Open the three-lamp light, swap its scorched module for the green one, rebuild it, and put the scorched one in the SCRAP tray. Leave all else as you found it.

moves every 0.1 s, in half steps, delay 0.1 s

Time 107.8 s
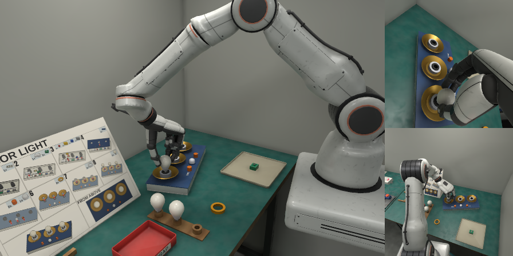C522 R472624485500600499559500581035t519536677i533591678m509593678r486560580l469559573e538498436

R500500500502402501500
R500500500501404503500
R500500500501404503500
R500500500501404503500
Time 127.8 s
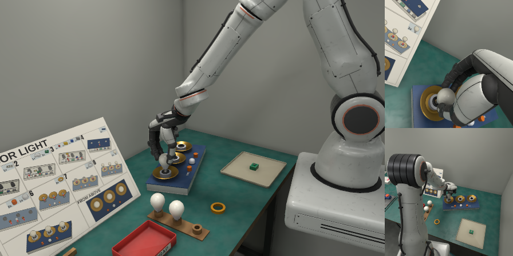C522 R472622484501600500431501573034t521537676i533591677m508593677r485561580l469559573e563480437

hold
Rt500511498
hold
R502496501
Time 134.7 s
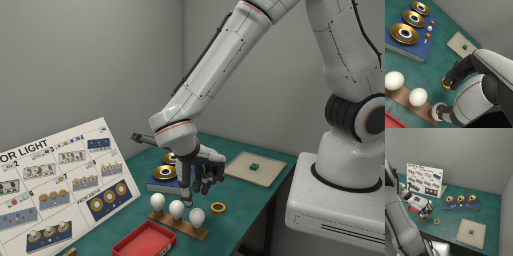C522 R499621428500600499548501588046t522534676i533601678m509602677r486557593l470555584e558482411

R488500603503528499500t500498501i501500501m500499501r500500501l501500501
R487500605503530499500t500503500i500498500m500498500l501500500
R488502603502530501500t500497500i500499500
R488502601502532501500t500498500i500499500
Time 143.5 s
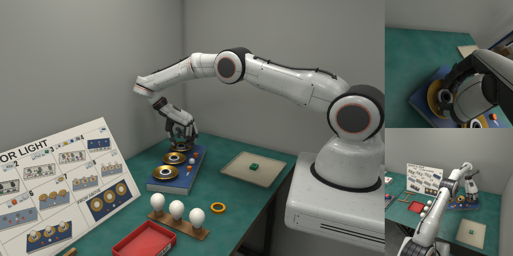C522 R485634540500600500600500510031t522540677i534591678m509593678r486557591l470556582e531539474

R503502499502430501500
R503502499502420501500
R503502499503416499500
R502502501503412499500
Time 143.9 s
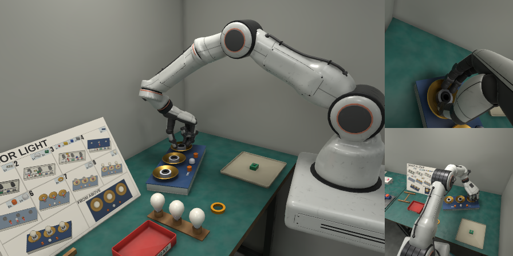C522 R485634540500600500579501561031t522539676i534590678m509592678r486558589l469556580e535519466

R502502501500408500500
R503502499500406500500
R503502499502404501500
R503502499502402501500t499509499m500498500r500500499
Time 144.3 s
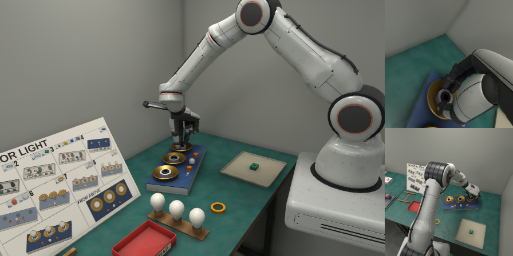C522 R485634539501600499521501598031t522539676i534590678m509592677r486558589l469556580e544503461

R503502499501402503500
R503504499501424503500t499505499m500499500
R504504500501462503500t500500499i500499500m500500499r500500501
R504502502499490502500t500499500i500501500m500500499
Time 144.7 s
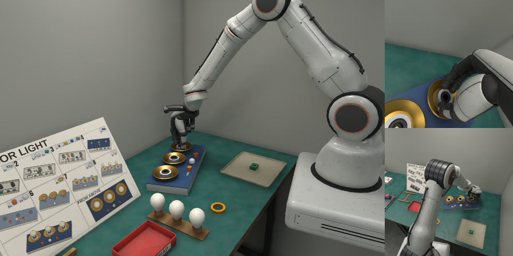C522 R485634539501600500459500591032t522539677i534591678m509593678r486558588l469556580e555495462

R502498501t500498500i500501500m500501500
R502494501500520500500t500497500i500502500m500502500
R501494503502558501500t500497500i500503500m500503500
R500496504502586501500t500495500i500508500m500505500r500500502l500500502
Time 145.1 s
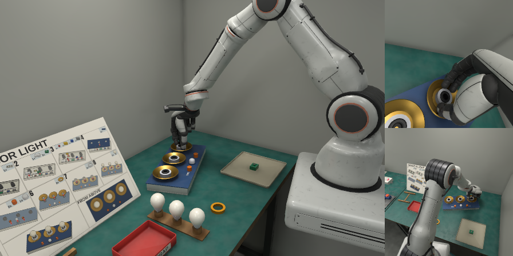C522 R485634539500600499469500595036t522536676i534593678m509595677r486558589l469556580e555494462

R501498503501596498500t499497500r500500503
R502498501499600497500m500503500r500500503l500500502
R503498499499598497500r500500503l501500502
R503498499501594498500l501500502
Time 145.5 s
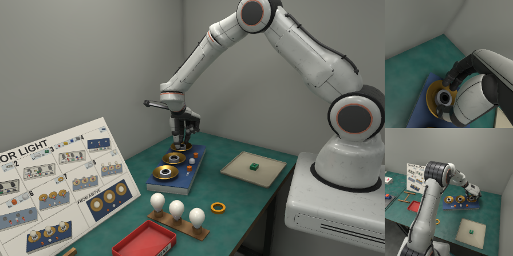C522 R485634540499600500540501592045t521533676i534599678m509599677r486558592l469556582e545502461

R502500501499590497500i499501500m500501501l501500502
R501500498499590497500
R501500498498584499500t500504500i500496500m500497500l500499501
R503500499498576499500t500505500m500495500
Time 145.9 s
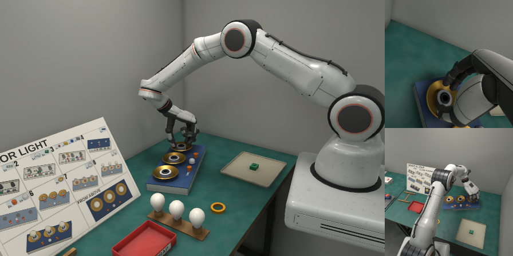C522 R485634540500600501589500546046t521533676i533600678m509600678r486558594l470556584e535519466

R504500502498570499500i500495500m500494500
R503500499497562501500t500504500i500495500m500495500
R503504499499540502500t500504500i500495500m500495500
R503506499i500495500m500495500
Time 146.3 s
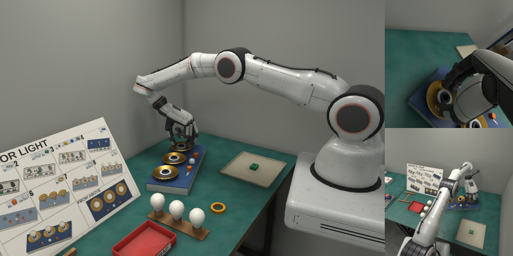C522 R486634540500600500600500499034t521538677i534593678m509593678r486558594l469555585e531539474

R501504498500504500500t500499500i500495500m500499500
Ri500495500
Rt501504499i500498499m500497499
R501504498t501508499m500496499r500500498l501501498
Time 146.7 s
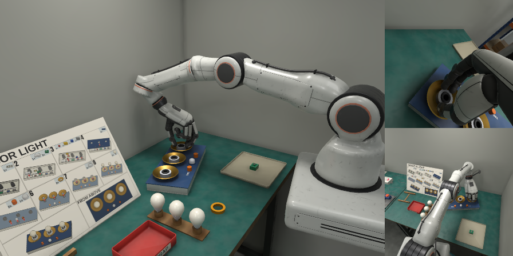C522 R486634540500600501600500495032t521537677i534589679m509592678r486558594l469555585e531543475

R501504498499496502500r500500496l501501497
R501504498499476502500r500500496l501501497
R501504498500452500500i499497500r500500497l500501497
R501504498500438500500m500496499
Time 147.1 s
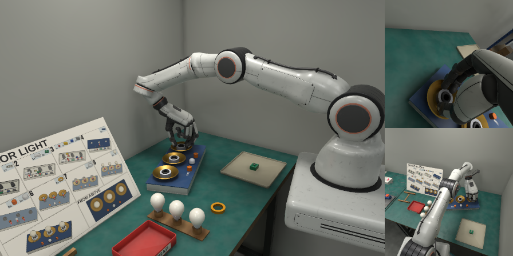C522 R486634540500600500600500508031t522539677i534590678m509592678r486558590l470556581e531539474

R501504498500432500500
R501504498500422500500
R501504498503414499500
R503504499503412499500
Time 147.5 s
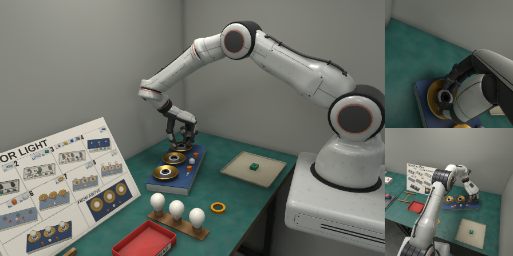C522 R485634540500600499580500560031t522539677i533590678m509592678r486558589l470557580e535520467

R503504499500408500500
R503504499500406500500
R503504499502404501500
R503504497502404501500t498508498i500498499m500498500r500501499
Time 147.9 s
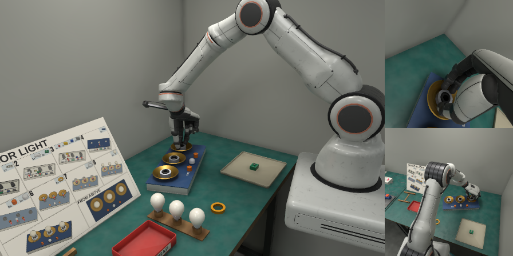C522 R484634540501600500514500599031t522538677i533589678m509591678r486558589l470557580e547500461

R503504497501402503500
R503506497499418502500t499505499i500499500m500499500
R505504498499456502500t500501500i500500501m500499500r500499500
Rt500499500i499500500m500500499r500499501
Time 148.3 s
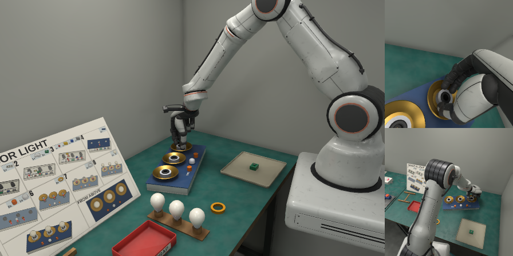C522 R484634539501600500459500591031t522538677i534590678m509592678r486558588l470557580e555495462

R504500500t500498500i499501499m500501499
R504496500500516500500t500497500i500502499m500502499
R503496503500554500500t500497500i500502500m500502500
R501496503500584500500t500494500i500509500m500507500r500500501l500499502
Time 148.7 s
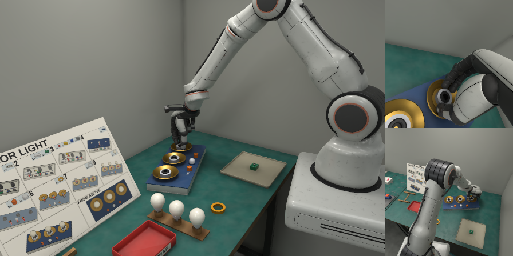C522 R485634539500600500468500595036t522536677i533592678m509594677r486557589l470557580e555494462

R500498500501596498500t499497500r500500503l500500502
R502498501501600498500i500505500l500500502
R502498501501598498500t499501500r500500503l500500502
R503498499501594498500m500500501
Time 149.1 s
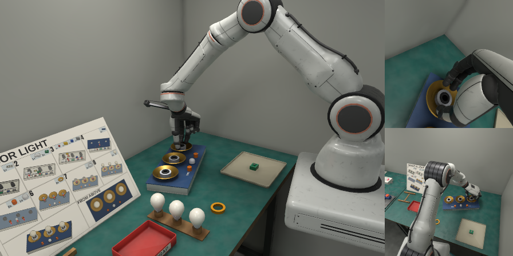C522 R485634540499600500538500592046t522532677i533599678m509600677r486557592l469557582e545502461

R501500498499592497500l501499502
R501500498498588499500r499500501
R502500501498584499500t500504500i500496500m500497500
R503500499498576499500t500506500i500495500m500494500
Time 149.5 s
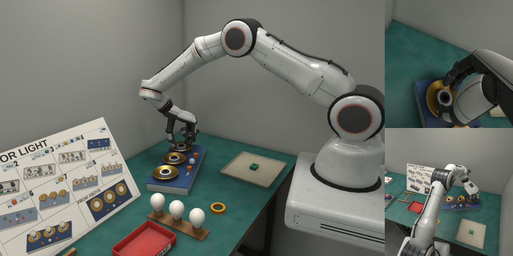C522 R485634540500600501588500547046t521533677i533600678m509600678r486557593l470556584e535518466

R503500499498568499500i500494500
R502498501498564499500t500505500i500494500m500494500
R502504501497542501500t500505500i500494500m500494500
R503510499499518502500t500499500i500494500m500494500
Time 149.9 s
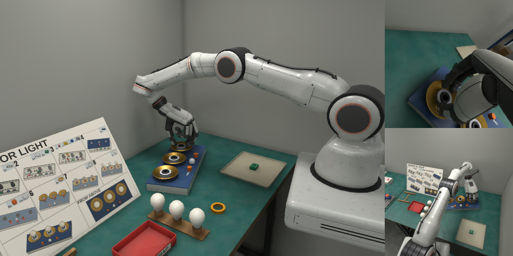C522 R486634540501600501600499499032t521539677i533592678m509592678r486557594l470556584e531539473

Rt500502499i500499499m500498499
Rt501508498i500497499m500496498r500500498l500500499
Ri500498499m500497498r500500497l500501497
Rr500500496
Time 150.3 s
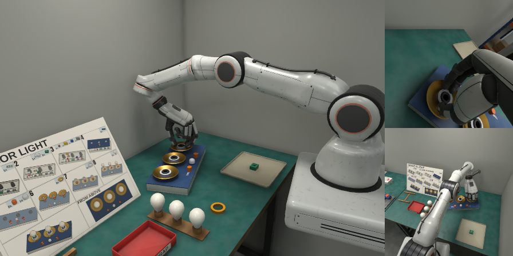C522 R486634540500600501600500495030t521539676i534590678m509591678r486557593l469556584e531542475

R503506499t501507499r500501497l501501497
R503506499498478499500
R503506499498452499500
R501506498500440500500
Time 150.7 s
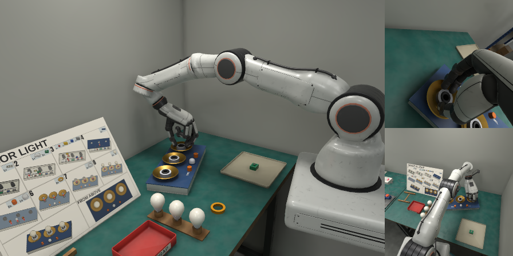C522 R486634540500600500600500507030t521540676i534590678m509591677r486558589l470557580e531540474

R501506498502432501500
R503506499502422501500r500500498l500500499
R503506499501416498500
R503506499501412498500
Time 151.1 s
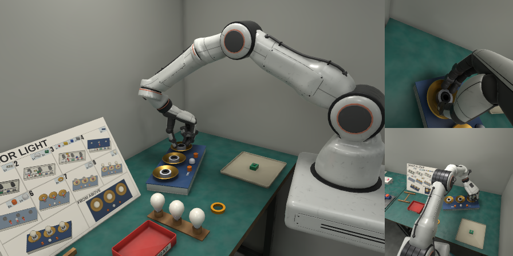C522 R485634540499600500581501558030t522539677i534590678m509591677r486558588l469557580e535520467

R503506499503408499500
R503506499502404501500
R503506499502402501500
R503506499502402501500
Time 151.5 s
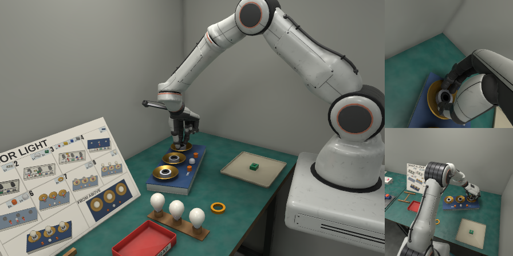C522 R485634539500600499525500597030t522539677i534589678m509591677r486558587l469557579e544503461

R503506499502402501500
R505506498501414503500t500505499i500499500m500499500
R505506498499452502500t500501500i500499500m500499500
Rt499499500i500501500m500501500
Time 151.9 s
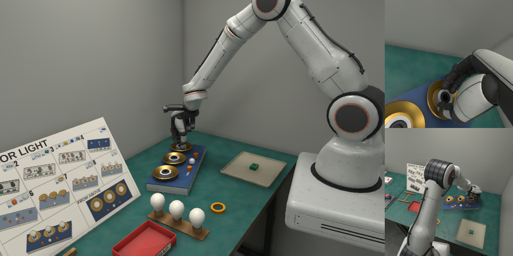C522 R485634539500600500460500592030t523539677i534590678m509591677r486558587l469557579e555495462

R502502501t499498500i500501500m500501500
R503498499502512501500t499497500i500502500m500502500
R503498503502548501500t499497500i500503500m500503500
R502498505500582500500t499494500i500509500m500507500r500500502l500500501
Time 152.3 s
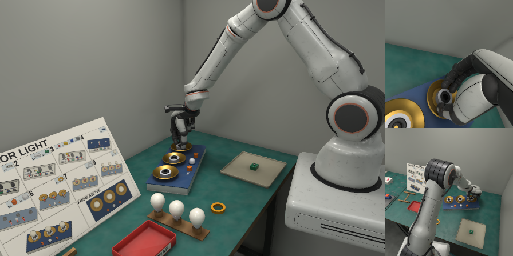C522 R485634539500600500466500594035t522536677i534592678m509593677r486558587l469557579e556494462

R502498501500596500500t500496500r500500503l500500502
R500498500501598498500t500498500l500500502
R501498498501598498500t500501500r500500503l500500502
R503498499499596497500t500501500i499501500m500501501r500500503l501500502
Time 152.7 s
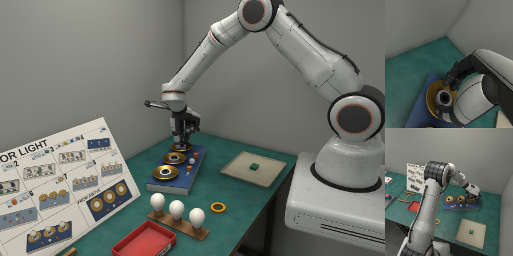C522 R485634540499600500536500593046t522532677i534599678m509599677r486558590l469557581e546501461

R502500501499592497500r500500503
R500500500498588499500l501499501
R501500498498586499500t500503500i500498500m500497500l501499502
R503500499498578499500t500505500i500496500m500494500
